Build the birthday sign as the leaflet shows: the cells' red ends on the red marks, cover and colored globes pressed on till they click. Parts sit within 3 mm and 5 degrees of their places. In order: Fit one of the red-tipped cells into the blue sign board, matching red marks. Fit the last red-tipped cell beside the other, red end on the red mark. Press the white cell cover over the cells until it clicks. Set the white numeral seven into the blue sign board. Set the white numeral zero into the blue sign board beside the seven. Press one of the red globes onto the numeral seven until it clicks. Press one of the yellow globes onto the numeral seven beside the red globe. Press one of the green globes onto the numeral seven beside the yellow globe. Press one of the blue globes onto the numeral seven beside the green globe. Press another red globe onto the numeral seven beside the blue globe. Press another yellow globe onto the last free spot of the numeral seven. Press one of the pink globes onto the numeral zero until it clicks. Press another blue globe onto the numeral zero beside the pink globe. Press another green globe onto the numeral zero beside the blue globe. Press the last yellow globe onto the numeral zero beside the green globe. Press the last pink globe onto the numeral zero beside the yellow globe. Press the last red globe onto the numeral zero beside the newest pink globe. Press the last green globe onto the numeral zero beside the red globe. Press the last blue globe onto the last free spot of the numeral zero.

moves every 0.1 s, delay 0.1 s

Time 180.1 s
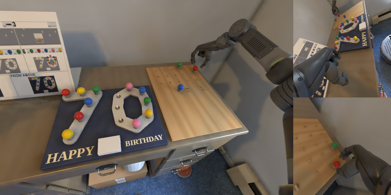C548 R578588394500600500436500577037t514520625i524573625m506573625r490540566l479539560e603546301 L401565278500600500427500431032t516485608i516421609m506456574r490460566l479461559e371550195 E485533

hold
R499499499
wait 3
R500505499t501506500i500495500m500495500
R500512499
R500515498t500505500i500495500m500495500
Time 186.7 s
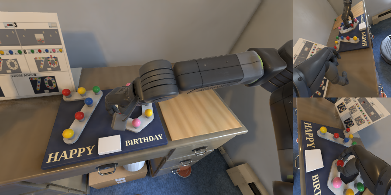C548 R487589306499600501413499550018t515529624i524562625m506563625r490543556l478542551e586534308 L401565279500600500427500431032t516485608i516421609m506456574r490460566l479461559e371551197 E485533

R502499500
R502496500
hold
hold
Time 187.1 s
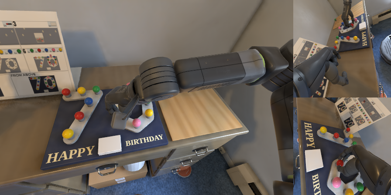C548 R487588305500600500414500550018t516530624i525562625m506563625r490543556l478542551e587533307 L401565279500600500427500431032t516485608i516421609m506456574r490460566l479461559e371550196 E485533

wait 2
R501497500
Rt500512497i499494498m500494498
R501498500t499500500i500499500m500500501
Rt500499500i500501500m500501500
Rt500499500i500502500m500502500
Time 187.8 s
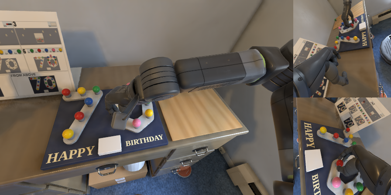C548 R487588305500600501414500550020t516528625i525563626m506564626r490543556l478542551e587533307 L401565278500600500427500431032t516485608i516421609m506456574r490460566l479461559e371550196 E485533

Rt500499499i500502499m500502499
R501498499t500498500i500503500m500503500
R502493500t500493500i499508500m500508500r500498503l500499503
R504485503r500497504e503490496
R511481513499502500500t499495500r500498506l501498506
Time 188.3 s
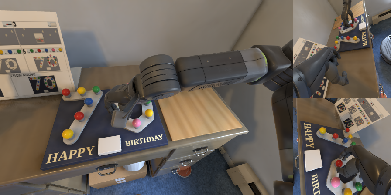C548 R488586306500600501414500550032t516523625i524570625m506570625r490542558l478541552e587533307 L401565278500600500427500431032t516485608i516421609m506456574r490460566l479461559e371550196 E485533

R521481527500505500500m501501500l500499503
R531487540500507501500l500500503
R539493550500508501500r500500502l500500502
R542498554500508500500r500500502
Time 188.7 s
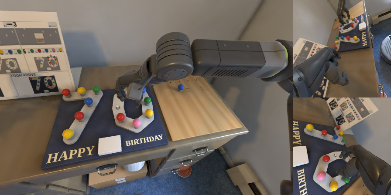C548 R496580318500600500417499556038t515520625i524573625m507573625r490540563l478540557e595531304 L401565278500600500427500431032t516485608i516421609m506456574r490460566l479461559e371550196 E485533

R542499556500509500500r500500502e524508488
R542499556500509500500t500501500r500500502l500500501e518507490
R542499556500509500500e514506492
R542499555500509499500
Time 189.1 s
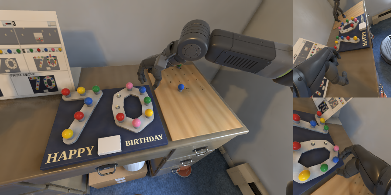C549 R513579341499600500425500566037t515521625i524573625m507573625r490540565l478540559e605535299 L401565278500600500427500431032t516485608i516421609m506456574r490460566l479461559e371550196 E485533

R542499555501509499500l501499501
R542499556501509500500
R542499555501509500500
R542499555501509500500e492502506
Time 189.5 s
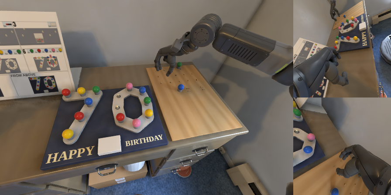C548 R529580364500600500433500575037t515521625i524573625m507573625r490540566l479539560e607538298 L401565278500600500427500431032t516485608i516421609m506456574r490460566l479461559e371550195 E485533

R542499555501509500500
R541499555501509500500
R541500555500509500500
R537505549500508500500
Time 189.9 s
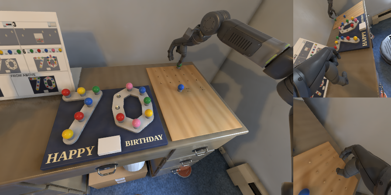C548 R545580387499600499443500582037t515521625i524573625m507573625r490540566l479539560e602540301 L401565278500600500427500431032t516485608i516421609m506456574r490460566l479461559e371550195 E485533

R529512539501507500500
R518517525501505499500
R508517511
R502512502
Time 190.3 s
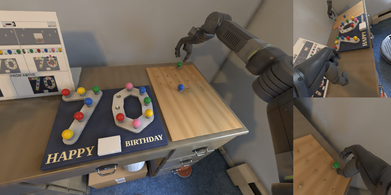C549 R556585401499600499450501587037t515521625i524573625m507573625r490540566l479539560e592543307 L401565278500600500427500431032t516485608i516421609m506456574r490460566l479461559e371550195 E485533

R501506499
R500501499501500500500
hold
hold
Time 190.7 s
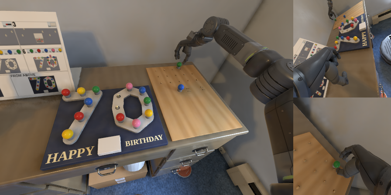C548 R556588401500600500450500587037t515521625i524573625m507573625r490540566l479539560e591545307 L401565278500600500427500431032t516485608i516421609m506456574r490460566l479461559e371550195 E485533

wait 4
R500499498
hold
hold
hold
